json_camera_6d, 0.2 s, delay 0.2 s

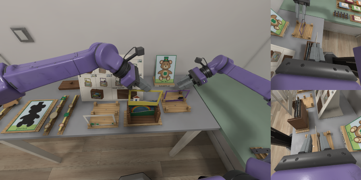R 261 -28 598, -77 47 42, -5 -71 70, 28. L 49 -10 436, 71 47 52, 5 71 -70, 1. Base. Camera 561, 0 -71 -71
{"right": {"position": [0.261, -0.028, 0.598], "rotation": [-0.630, -0.522, -0.575, -0.053, -0.710, 0.702], "gripper": 0.028}, "left": {"position": [0.049, -0.010, 0.436], "rotation": [0.699, -0.527, -0.483, 0.049, 0.709, -0.703], "gripper": 0.001}, "base": [0.000, 0.000, 0.000]}

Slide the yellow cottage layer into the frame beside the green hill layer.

{"right": {"position": [0.261, -0.018, 0.608], "rotation": [-0.632, -0.521, -0.574, -0.052, -0.710, 0.702], "gripper": 0.028}, "left": {"position": [0.049, -0.005, 0.440], "rotation": [0.699, -0.527, -0.483, 0.049, 0.709, -0.703], "gripper": 0.000}, "base": [0.000, 0.000, 0.000]}
